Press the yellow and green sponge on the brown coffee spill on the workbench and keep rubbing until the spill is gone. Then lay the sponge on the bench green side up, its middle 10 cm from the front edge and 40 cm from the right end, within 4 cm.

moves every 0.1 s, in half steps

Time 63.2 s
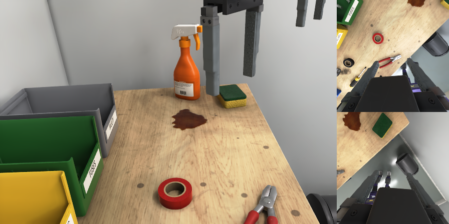C528 R582541429500600500574500568080e648518365 L522545355500600500573500568080e599500288

hold
L504508519503504502500
L509520549507510507500
L513528575511514509500
L517534592514518511500
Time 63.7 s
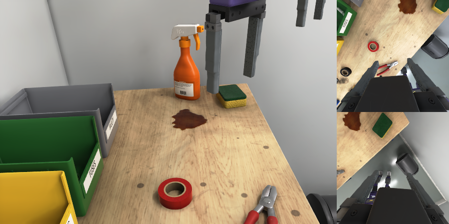C528 R582541429500600500573500568080e648518365 L525550367495600506579500562080e600500290

L520538598516520513500
L521538600517520511500
L520538601518520509500
L520538601518520509500
L520538601518520509500
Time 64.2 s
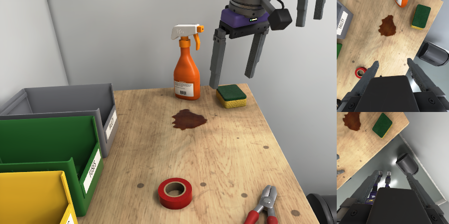C528 R582541429500600500573500568080e648518365 L530561394488597523589500546080e600502296

L521536600518520509500
L521536600519518507500
L521536600519518507500
L521538600519520507500
L523538601520520506500
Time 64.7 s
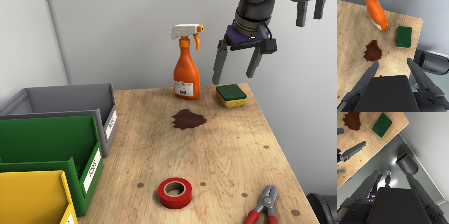C528 R582541429500600500573500568080e648518365 L536571421487590541596500529080e599509306

L523536598520520506500
L522534595518518505500
L520528584518516502500
L515524569515514503500
L511516543509510501500
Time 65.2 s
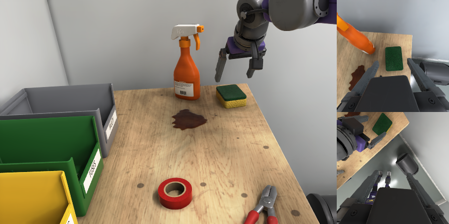C528 R582541429500600500573500568080e648518365 L541579443492583556599500514080e596519316

L505506518504504500500
hold
hold
L497526508
L496552517
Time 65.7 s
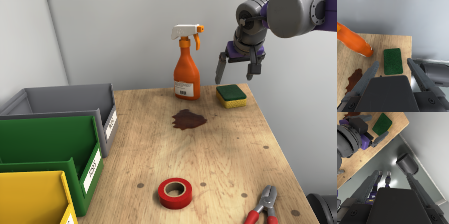C528 R582541429500600500573500568080e648518365 L542581445492582557599500513080e596521318

L497560519
L496554517
L497542512
L499530509
hold
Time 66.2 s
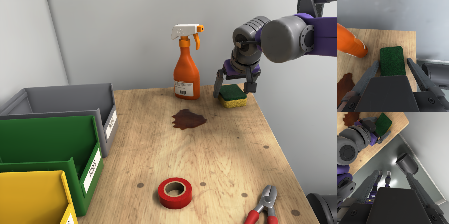C528 R582541429500600500573500568080e648518365 L541595449492582557599500513080e594527322

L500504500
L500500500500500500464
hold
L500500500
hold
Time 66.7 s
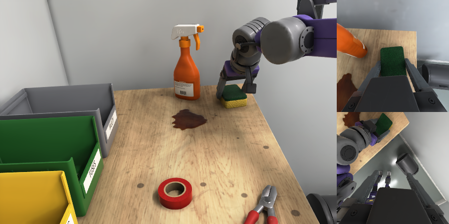C528 R582541429500600500573500568080e648518365 L541595449492582557599500513057e594527323

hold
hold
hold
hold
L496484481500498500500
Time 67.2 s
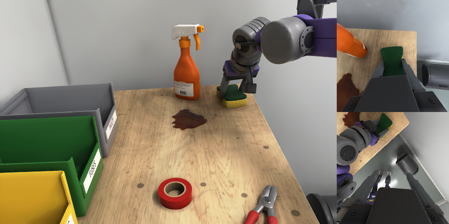C528 R582541429500600500573500568080e648518365 L541594449492582557599500513046e594527323

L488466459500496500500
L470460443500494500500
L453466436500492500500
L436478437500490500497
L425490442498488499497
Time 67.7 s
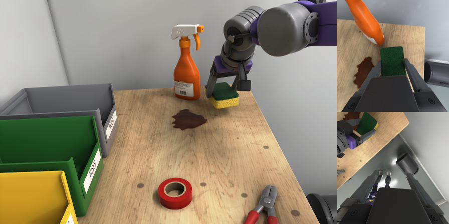C528 R582541429500600500573500568080e648518365 L529586433488582556598500521061e594517313

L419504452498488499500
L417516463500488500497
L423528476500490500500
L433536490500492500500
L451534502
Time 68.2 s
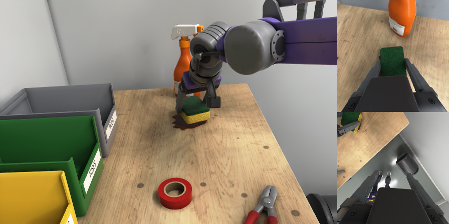C528 R582541429500600500573500568080e648518365 L509592426483582555596500529061e586522313

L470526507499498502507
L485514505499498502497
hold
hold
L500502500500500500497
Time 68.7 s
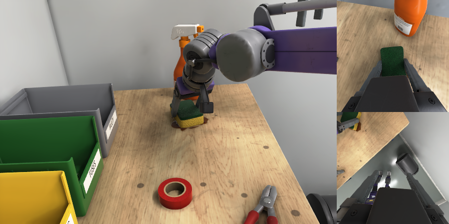C528 R582541429500600500573500568080e648518365 L506595427482582554595500530057e583526314

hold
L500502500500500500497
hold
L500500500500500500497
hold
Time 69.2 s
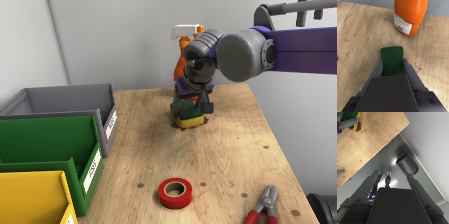C528 R582541429500600500573500568080e648518365 L506595427483582555595500530053e583526314

L498502499500500500497
L490506489
L488510478
L508510477
L531506485
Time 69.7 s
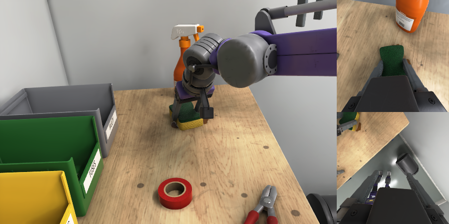C528 R582541429500600500573500568080e648518365 L506596424482582555595500530051e584524312

L547504509
L545504534
L517504551
L483504556
L451504535
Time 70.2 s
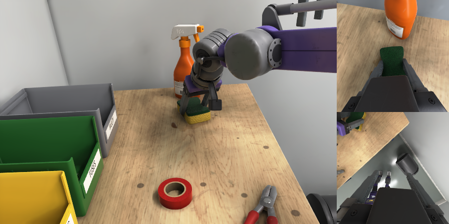C528 R582541429500600500573500568080e648518365 L511596431482582554595500530051e585527316

L434504510
L438504479
L454504454
L485504443
L519504445
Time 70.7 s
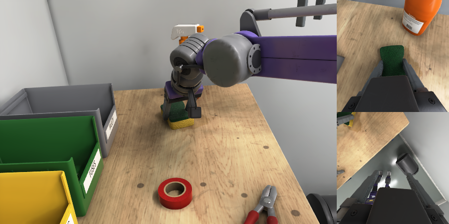C528 R582541429500600500573500568080e648518365 L500596426483582555595500530051e580530315

L548502467
L565502492
L563504524
L547504549
L513504558
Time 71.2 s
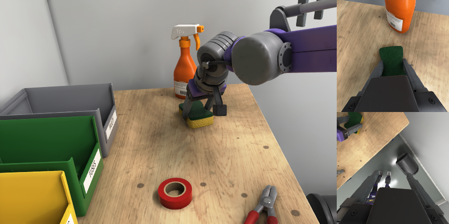C528 R582541428500600500573500568080e648518365 L513596427482582555595501530051e587521312

L480504556
L451504535
L436504511
L438504479
L454504454
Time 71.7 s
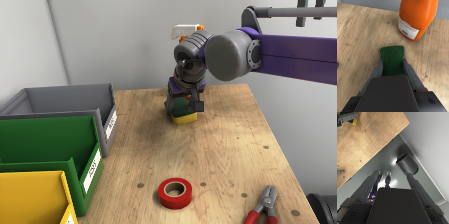C528 R582541429500600500573500568080e648518365 L501596430483582555595500530051e580535318

L485504443
L519504445
L548502467
L563504488
L545504500
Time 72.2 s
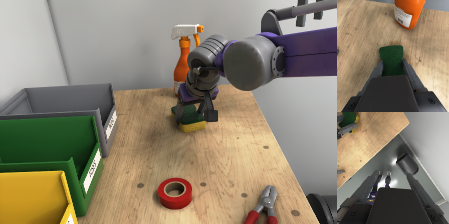C528 R582541429500600500573500568080e648518365 L509596421482582555595501530051e585521310

hold
L506504502
hold
L506500499
L510482488
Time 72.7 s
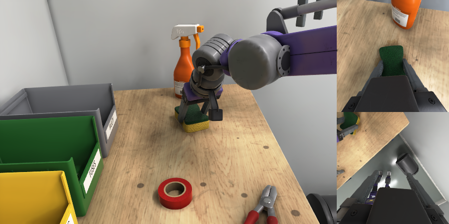C528 R582541429500600500573500568080e648518365 L510595421482582555595501530051e586519310

L518464471
L528458446500500500497
L537462428
L542474420
L544488417500500500497
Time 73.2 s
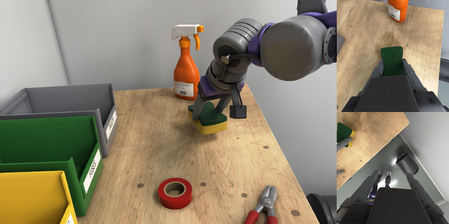C528 R582541429500600500573500568080e648518365 L519586404482582555595501530048e595506298

L544502417
L542514420
L537524431
L530532443
L518534461
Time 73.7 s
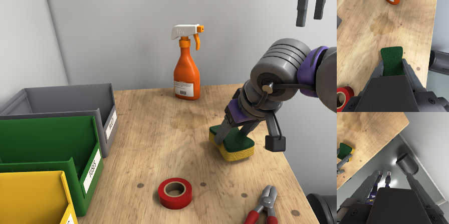C528 R582541429500600500573500568080e648518365 L529592385482581555595501530048e605497285

L510528478
L505516492
L501506498498500499500
L500502500
hold
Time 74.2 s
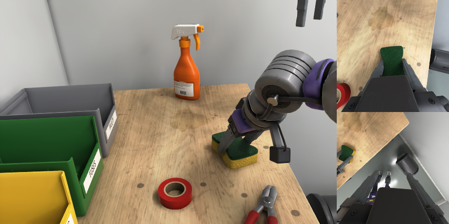C528 R582541429500600500573500568080e648518365 L529595383482582555595501530048e605496285

L500502500500500500532
hold
hold
L500500500
hold
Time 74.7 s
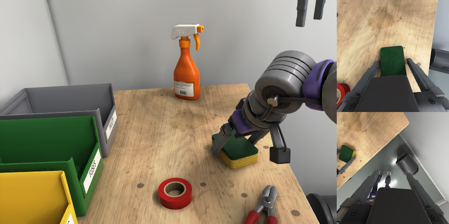C528 R582541429500600500573500568080e648518365 L529595383482582555595501530080e605496285

hold
L501496498
L503478492
L504456486
L511434476
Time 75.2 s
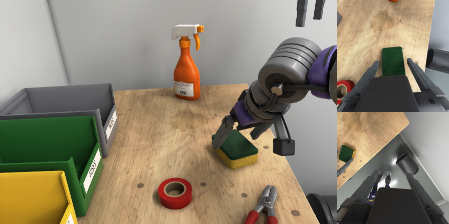C528 R582541429500600500573500568080e648518365 L530588381482582555595501530080e608495282

L517424466
L527432455
L534446448
L536462452
L532476458
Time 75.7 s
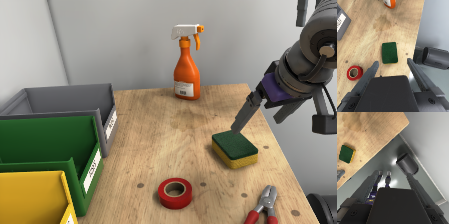C528 R582541429500600500573500568080e648518365 L538573369482582555595501530080e621490269

L518490476
hold
hold
hold
hold
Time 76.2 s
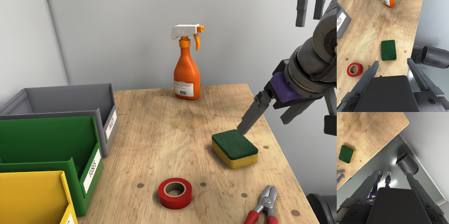C528 R582541429500600500573500568080e648518365 L540572367482582555595501530080e624490266

hold
hold
L500500500
hold
hold
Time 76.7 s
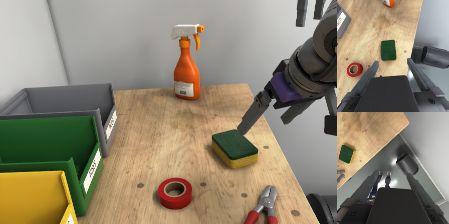C528 R582541429500600500573500568080e648518365 L540572367482582555595501530080e624490266

hold
hold
hold
hold
hold
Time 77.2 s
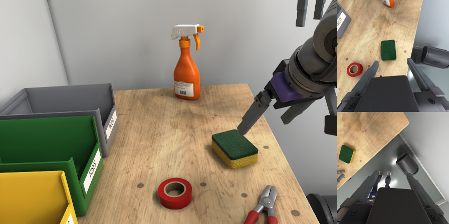C528 R582541429500600500573500568080e648518365 L540572367482582555595501530080e624490266

done
